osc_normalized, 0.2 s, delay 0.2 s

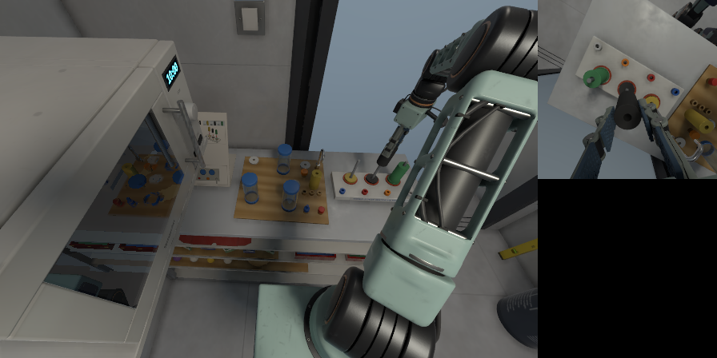R 567 -259 217, 0 0 -100, -71 70 0, 39. Base. Camera -6 139 760, 61 3 -79, 5 -100 0

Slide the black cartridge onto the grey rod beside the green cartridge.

[-0.001, 0.000, -0.170, 0.000, 0.000, 0.000, 0.52, 0.000, 0.000, 0.000]
